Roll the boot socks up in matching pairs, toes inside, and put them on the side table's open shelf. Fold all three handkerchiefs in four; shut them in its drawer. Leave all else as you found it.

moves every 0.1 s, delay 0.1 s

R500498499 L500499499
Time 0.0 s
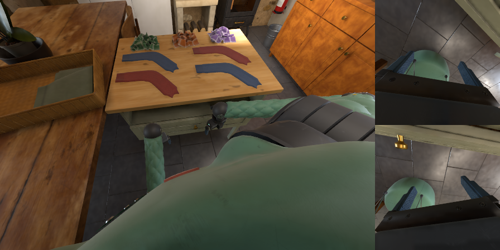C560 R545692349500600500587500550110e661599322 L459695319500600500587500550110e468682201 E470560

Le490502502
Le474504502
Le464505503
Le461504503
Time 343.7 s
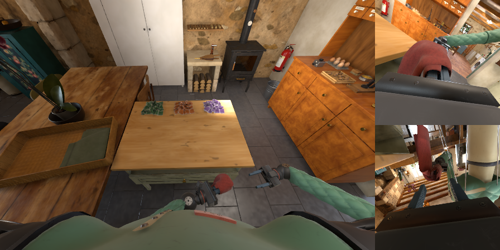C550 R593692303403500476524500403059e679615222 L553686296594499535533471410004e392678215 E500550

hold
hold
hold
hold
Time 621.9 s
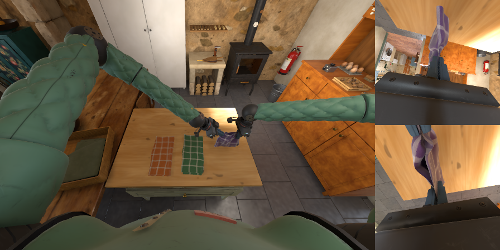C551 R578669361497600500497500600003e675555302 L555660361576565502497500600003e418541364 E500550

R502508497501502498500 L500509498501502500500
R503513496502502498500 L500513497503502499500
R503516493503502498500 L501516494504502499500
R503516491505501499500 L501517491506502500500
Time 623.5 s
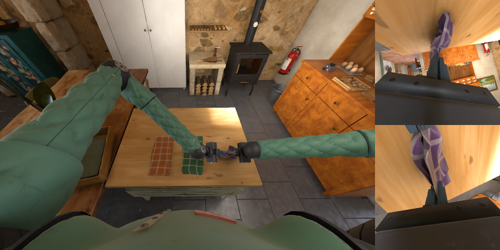C551 R581693342500592540501460592003e680573288 L556685339577559525501460592003e426571364 E500550

R499510481507500500500 L499512480508500500500e491540492
R499511481507500500500 L499511480507500500500e489541490
R499511481507500500500e502519485 L499511479506500500500e488542488
R499510482506500500500e502518485 L499511480506500500500e488540487
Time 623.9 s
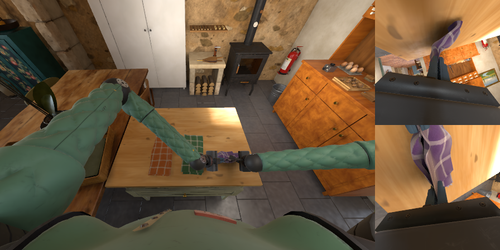C551 R581698335501587549501451587003e682580283 L556690331577556530501451587003e422588360 E500550

R500510481506500500500 L499512479506500500500e488541485
R500509482506500500500 L499510480505500499500e489539484
R499509483505500500500 L498510482505500499500e493532486
R499507485504500500500 L498508486504500500500e494527487
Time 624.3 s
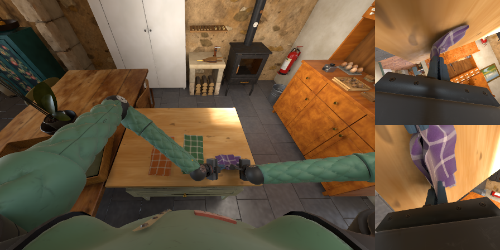C551 R581703328500583555501445583003e682585279 L556696323577553535501444583003e417604354 E500550

R500504490 L499505489502500500500e493521489
R500503493501500500500 L499503492501500500500e493517491
hold
hold
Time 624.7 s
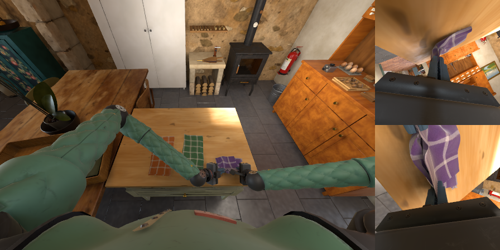C550 R581704325500582558501442582003e682587278 L556698320577553536501443582003e414611351 E500550

hold
hold
R499499500499500500510 L499498500500500500509
R499498501499500500521 L499496502500500500521
R500497502 L499496503
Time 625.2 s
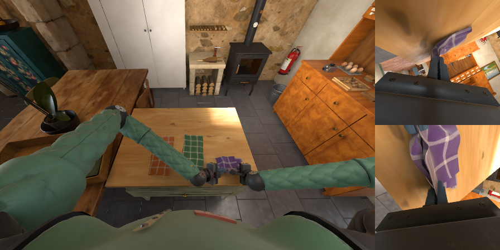C550 R581704325500582557501443582003e682587278 L556697320577553536501443582003e414611351 E500550

R500497503 L499496503
hold
hold
R498496497 L497497497
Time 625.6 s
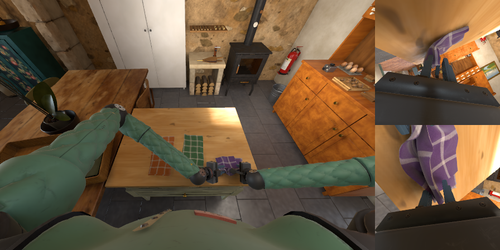C551 R581704326500582557501443582024e682586278 L556696322577553536501443582024e414610351 E500550

R499493495 L495496497
R499489493 L493495496
R499486491 L492494495
R499484489 L491492495
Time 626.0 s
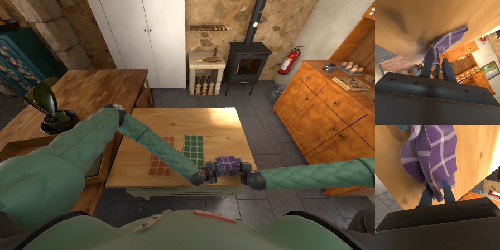C551 R581701325500582557501443582024e683585276 L554695321577553536501443582024e412609351 E500550

R499483488 L489492495
R499482488 L489492494
R499482487 L489492494
R499483488e504491493 L489491494
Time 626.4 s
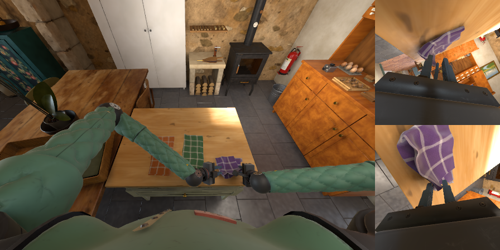C550 R581694320500582557501443582024e685582272 L550693319577553536501443582024e408607351 E500550

R499485489e502492496 L489492494
R499490493e502495496 L492495496
Re501498499
hold
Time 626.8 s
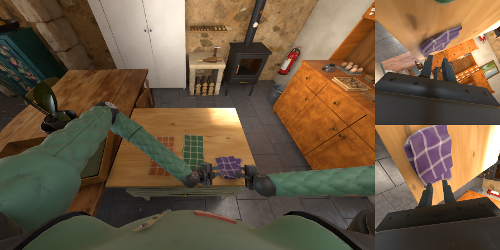C550 R581689316500582557501443582024e687579269 L547690317577553536501443582024e405606351 E500550

hold
R499498499
hold
L499498499500499500500
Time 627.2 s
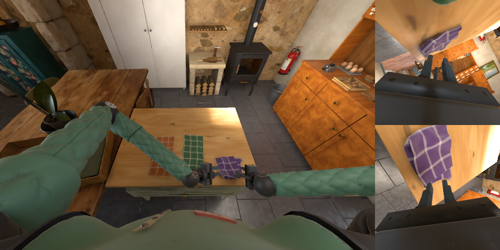C550 R581689316500582557501443582024e687579269 L547690317577553536501443582024e405606351 E500550

R499499500 L499498499499497500500
R499499502499500499497 L500498499497495499497
R499498503498500499500 L500498500496492499500
R499497505497499500500 L499498501494489499500
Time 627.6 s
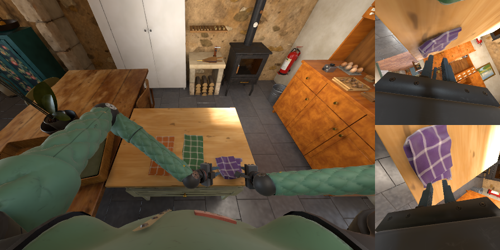C550 R581689317501583556500444583024e687579269 L547690317575553538496445584021e405607350 E500550

R499498505497499500500 L500497500492487499500
R499498506496499499495 L500497500491486500496
R499497506496499499500 L500497500491485500500
R499497506496500500500 L499497500492485499497
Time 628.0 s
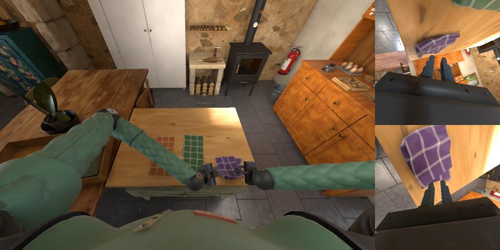C550 R581688320500586551499449586016e687577271 L547689318566559547476457587017e406615346 E500550

R499498506496500500500 L499498499492485499500
R499497506496499499495 L499498500491485499500
R499497506496499499500 L499498500492485499500
R499498507497499499500 L500498500492485500496
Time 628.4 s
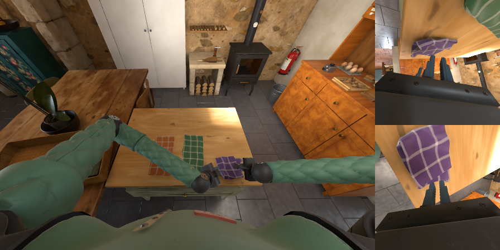C550 R581688323501589546498454589011e686576273 L547689318556565552457469585014e407622342 E500550

R498499507497499500500 L501498499491485500500
R498499507496500500500 L501498500491485499500
R499499507496500499500 L502500499492485499500
R499500508496499499497 L503501499492486499500
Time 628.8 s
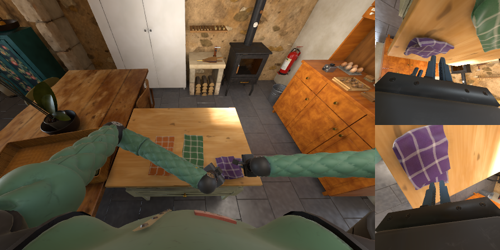C550 R581688327501591541497459591011e685575276 L548689319544572554438480576010e410630338 E500550

R498501508496499500500 L503501498492485499500
R498501508496500500500 L503500498492485499503
R498501508496500500500 L504501498491486500500
R498501508496499500500 L504501498491485499500
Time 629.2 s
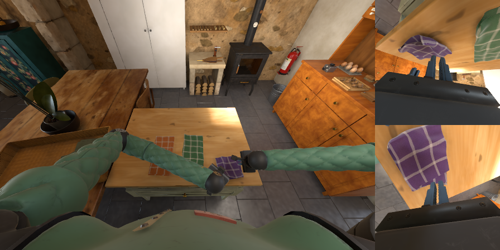C550 R580689331500594535497465594007e684574280 L549690318533579552423490563010e414637333 E500550

R498501508496499500500 L504501499492485499500
R498501508496500499500 L503501498492485499494
R498500508496500499503e495496514 L503501498491485500500
R498500508496499500503e495495513 L504501497491485500500
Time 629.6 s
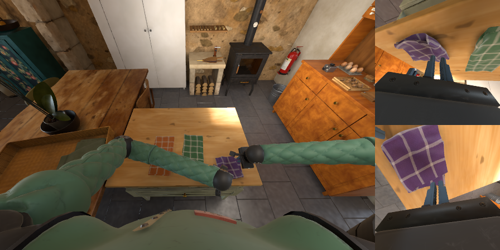C550 R580690334501595530496470595007e683574283 L551691318524584549412497547013e417643329 E500550

R498501508496499500503 L504501497492486499500
R498501508496500500492 L504501498492486499495
R498500508496500500500 L504501498491485499500
R498501508496499499500 L504500497491485499500
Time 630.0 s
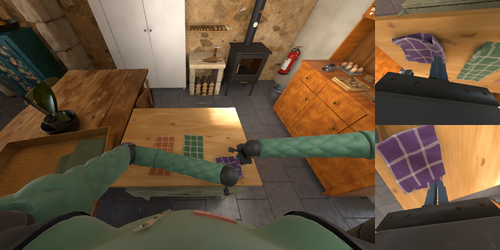C550 R580691338500597523495477597000e681573288 L553692317513591540403504524000e423651322 E500550

R498501508496499499500 L504501497492485499500
R498501507496499500500 L504502497492486500500
R498502506496499500500 L504502497492486500500
R497503506496500500500 L504502497491485499500
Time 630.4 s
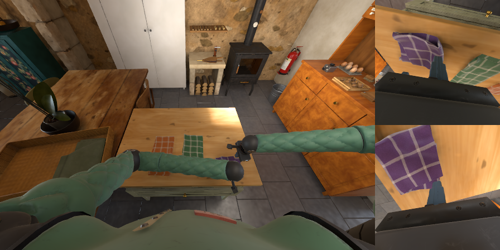C551 R579692341500598518494482598000e679572292 L555693316507595531400506505000e427656317 E500550

R498504506496500500500 L503503497491485499500
R498504505495499499500 L504504496492485499500
R498504505495499499500 L504504496492485499500
R498504505495499500500 L504504497491486499500
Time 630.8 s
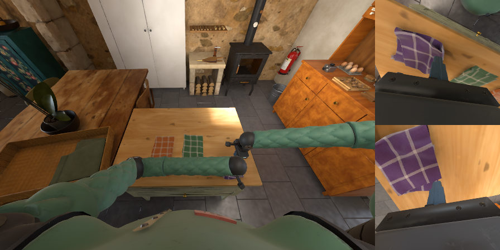C550 R578695345501599510492490599000e676572298 L557695315502598518403506478000e432663308 E500550

R498504505495499500500 L504504497491486500500
R498505505496499500500 L504504497492486500500
R497507504496499500500 L504506497493487499500
R498509503497499500500e491502513 L503508497494489499500
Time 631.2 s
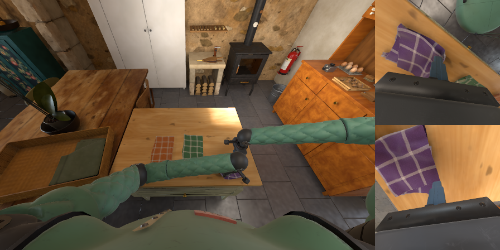C551 R578698347500600503491497600000e673573302 L560698314500600505409502458000e436668300 E500550

R498510502498499500500 L502510498495492500500
R499509502498500500500 L501510498497495500500
R499508500 L500508499e503504494
R499505499 L499504500
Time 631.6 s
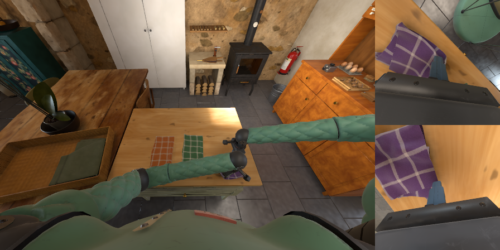C551 R578702348500600500491500600000e671574304 L560702314500600500413500451000e438670297 E500550

L499501499
hold
hold
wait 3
R499500500 L499500499
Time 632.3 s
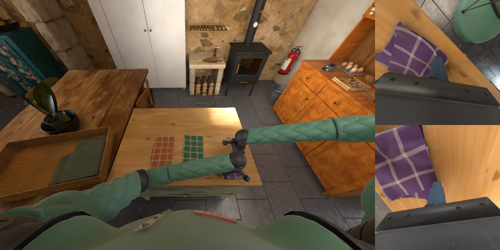C551 R578703348500600500491500600000e671575305 L560703314500600500413500451000e437671296 E500550

R499501499 L499501499
R499502499 L499502499
R499503499 L499503500
R499503499 L499503500
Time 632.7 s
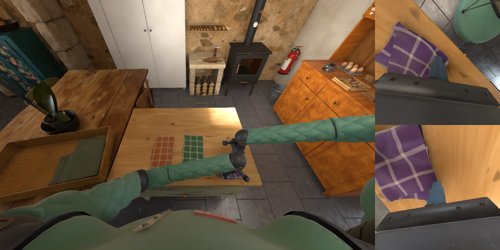C551 R578704348500600500491500600000e670575305 L560704314500600500413500451000e437671296 E500550

R499503499 L498503499
R498503499 L498503499
R498503499 L499503499
R499503499 L499502499
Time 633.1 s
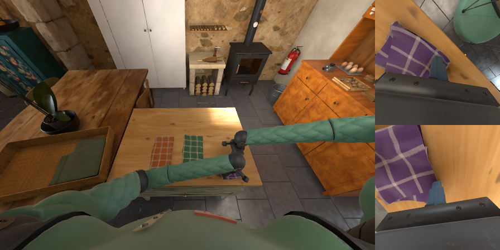C551 R577706348500600500491500600000e669577306 L560706314500600500413500451000e437671295 E500550

R499503500 L499502499
R499503500 L499503499
R500498499 L499498499
hold
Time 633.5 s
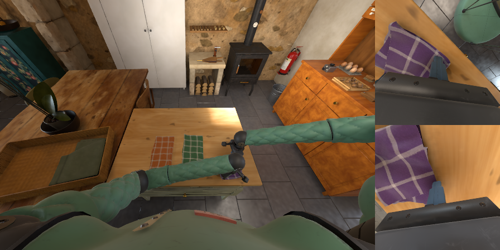C550 R577707348500600500491500600000e669577307 L560707314500600501413500451000e437671295 E500550

hold
hold
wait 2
R499499499
hold
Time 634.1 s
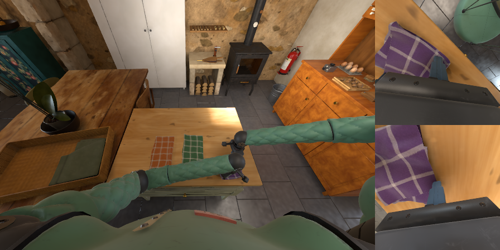C550 R577707348500600500491500600000e669577306 L560707314500600500413500451000e437671295 E500550

L499500499
R499499499
L499501499
hold
R500500499 L499500499
R501500499 L498500499
R502499499 L497500499
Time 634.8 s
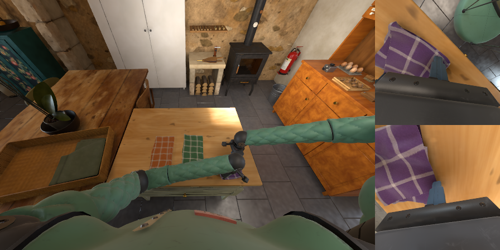C550 R578707348500600500491500600000e670577306 L560707314500600501413500451000e437671295 E500550

R504499499 L496500499
R506499498 L495500499
R506499498 L494500499
R506499498 L494500498
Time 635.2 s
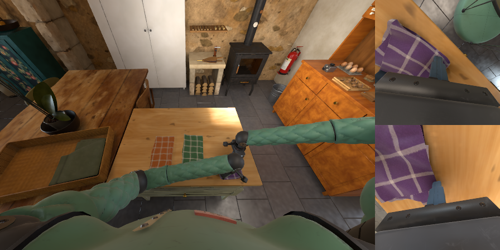C550 R580707348500600500491500600000e670577305 L559707314500600501413500451000e435671295 E500550

R506499499 L494500498
R506499499 L494500498
R506499498 L495500499
R506499498 L495500499
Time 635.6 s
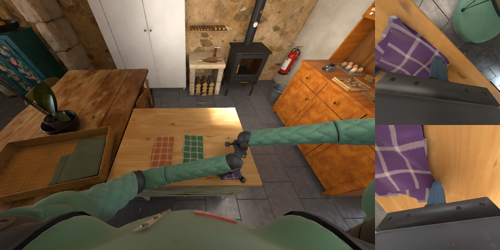C550 R583707348500600500491500600000e672576302 L556707314500600501413500451000e433671295 E500550

R504499499 L495500499
R502499499
hold
R500499499
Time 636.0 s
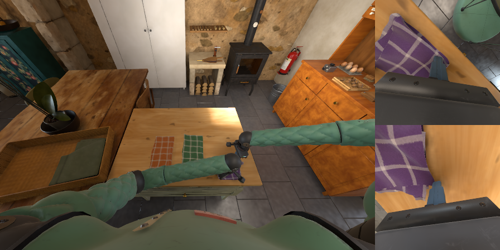C550 R584707348500600500491500600000e673576301 L556707314500600501413500451000e432671295 E500550

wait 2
R499498499
R499496499
R499493499500499499500
R500490498500497499519
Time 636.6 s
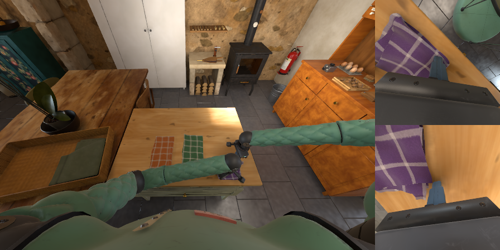C550 R584706347500600500490500600000e673575301 L556707314500600501413500451000e432671295 E500550

R500489495500493500500
R500490493500490500529
R501492491500488500500
R501494490500486500506
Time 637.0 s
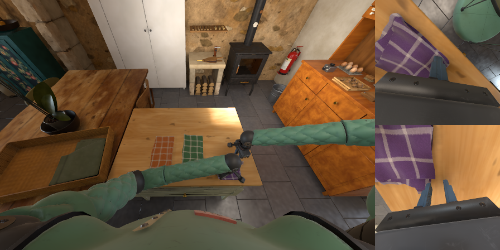C550 R585703346500600500479500598029e674573299 L555707314500600500413500451000e432671295 E500550

R501497490500486500500
R501499490500487500500
R501501491500489500500
R500502493500492500500
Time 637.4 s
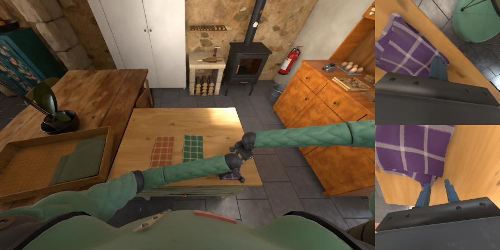C550 R586702342500600500458500591035e676572297 L555707314500600501413500451000e432671295 E500550

R500503496e500508497
R500502498500499499503e501509496
Re500507498
R499499499
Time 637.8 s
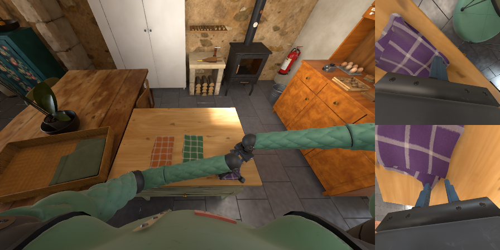C550 R586704341501600500455500589038e676574296 L555707314500600501413500451000e432671295 E500550

hold
hold
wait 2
R499499499500498500500
R498499498500496500500
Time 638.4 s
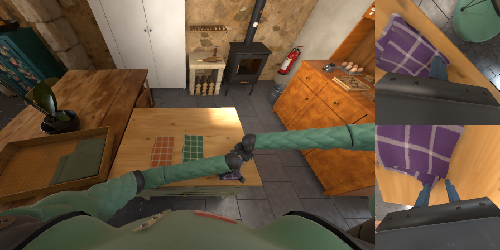C550 R586703341501600500455500589038e677574295 L555707314500600500413500451000e432671295 E500550

R498499498500492500500
R498499498500489500500
R497499497500486500500
R497499496500484500500
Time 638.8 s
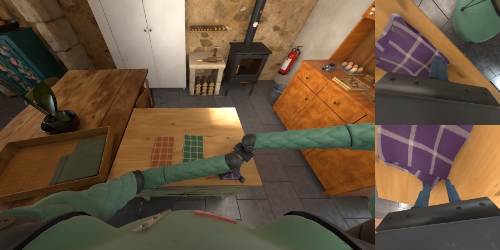C550 R585704340500600500444500583038e676574296 L555707314500600500413500451000e432671295 E500550

R497499497500485500500
R498499497500487501500
R498499498500491501500
R499498498500494500500e497496506
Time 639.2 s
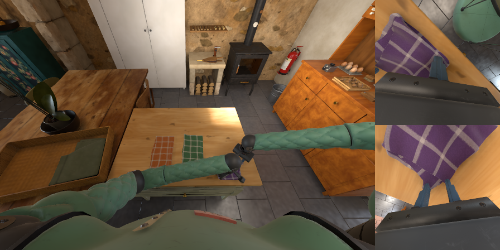C550 R585704339500600500428500569038e676573297 L555707314500600500413500451000e432671295 E500550

hold
L498500499
hold
R499499499
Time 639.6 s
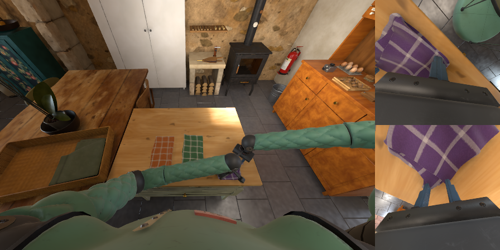C550 R585704339500600500425500566038e675572298 L555707314500600501413500451000e432671295 E500550

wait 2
L499500499
R499499499
R499500499
R499501499
R499502499
R499503499
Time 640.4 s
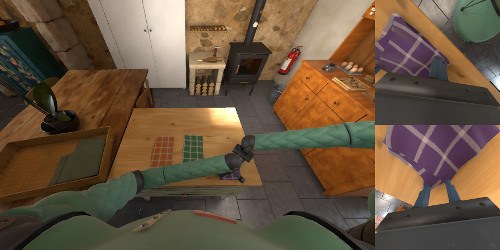C550 R585705339500600500425500566038e675572298 L555707314500600501413500451000e432671295 E500550

R499503499
R499503499
R499502499
R499503499500500500497e499507499
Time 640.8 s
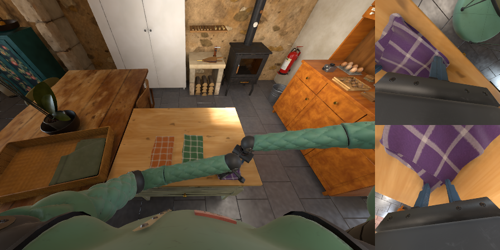C550 R585707339500600500425500566038e675573299 L555707314500600501413500451000e432671295 E500550

R499498499e499500502 L499499499
hold
hold
hold
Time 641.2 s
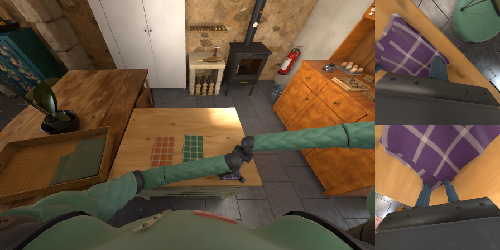C550 R585707339500600500425500566035e675573299 L555707314500600501413500451000e432671295 E500550

hold
hold
R499499499500500500503
R499500499500500500503
R499499499500500500497
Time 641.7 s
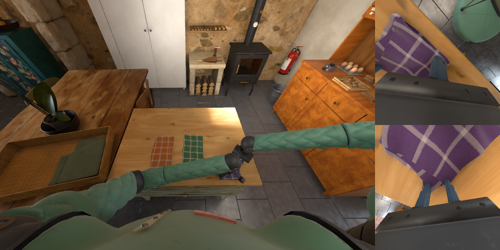C550 R585707339499600500425500566038e675573299 L555707314500600500413500451000e432671295 E500550

R500499499
R500500499
hold
R499500499501500499496
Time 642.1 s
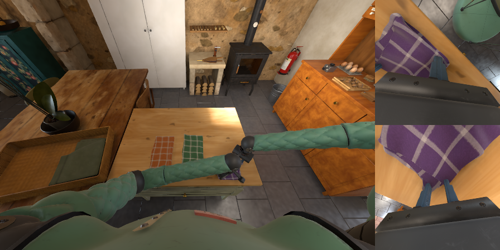C550 R585707339499600500425500566032e675573299 L555707314500600500413500451000e432671295 E500550

hold
R500500498500500500495
hold
R500500498500500499497
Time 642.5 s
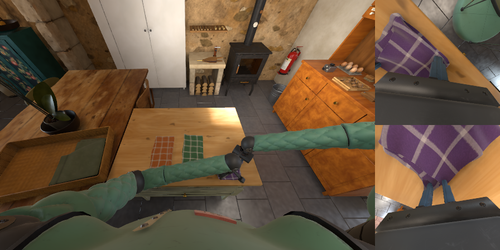C550 R585707339499600500425499566024e675574298 L555707314500600500413500451000e432671295 E500550

hold
R500500499500500500495
hold
R501500498500500499496
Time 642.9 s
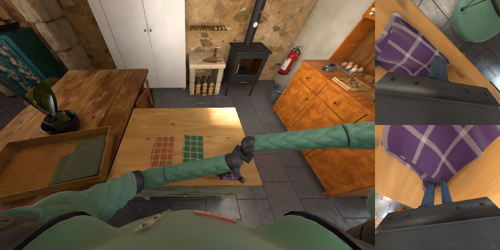C550 R585707339499600500425499567016e675574298 L555707314500600500413500451000e432671295 E500550

hold
hold
R500500499500499500500
hold
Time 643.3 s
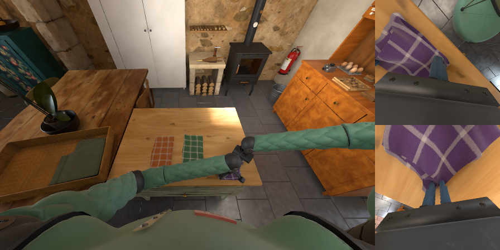C550 R585707339500600500425500567012e675574298 L555707314500600500413500451000e432671295 E500550

hold
R500498498 L499497499
R500496498e501505496 L499494499
R499491499500501500500e504504492 L499490500
